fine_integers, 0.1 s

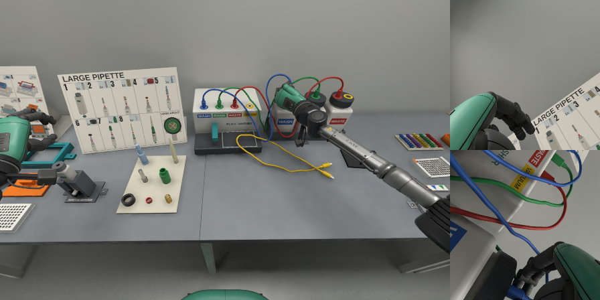R 739 -235 215, 92 -38 -5, 38 92 6, 7, tips 15 34 125, 25 57 126, 8 55 126, -10 43 56, -22 42 51. L 472 454 254, 81 17 -57, -56 -11 -82, 23, tips 15 -28 124, 24 -65 125, 7 -66 125, -10 -41 66, -22 -40 59. Base. Head 0 43. Camera 107 1 567, 69 0 -73, 0 -100 0
73914,-23534,21522,3639,15828,-2576,733,1494,3390,12476,2493,5712,12604,839,5533,12575,-1043,4288,5568,-2198,4212,5109,47236,45356,25439,-17683,14397,-7538,2267,1533,-2780,12437,2390,-6513,12530,653,-6580,12514,-997,-4055,6583,-2154,-3953,5931,0,0,0,15,7558

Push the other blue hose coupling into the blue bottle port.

73923,-23878,20524,3658,15952,-2608,0,2192,7990,9626,1892,3262,11354,388,3234,11125,-1043,4288,5668,-2149,4186,5126,47368,45249,25447,-17682,14406,-7523,2301,1524,-2791,12437,2397,-6515,12578,654,-6573,12519,-998,-4056,6596,-2129,-3948,5854,0,-3,-1,15,7554
